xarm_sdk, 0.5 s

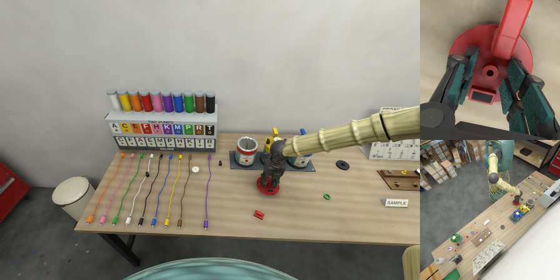R 654 -297 37, 0 0 -100, 0 -100 0, 40. Base. Camera 133 -1 818, 73 0 -68, -1 -100 0
arm.set_servo_cartesian([654.0, -296.7, 37.4, -180.0, 0.2, -0.2])
arm.set_gripper_position(303)
base.move(0.0, 0.0, 0.0)

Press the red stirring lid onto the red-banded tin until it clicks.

arm.set_servo_cartesian([654.6, -297.3, 34.7, -179.9, 0.1, -0.2])
arm.set_gripper_position(0)
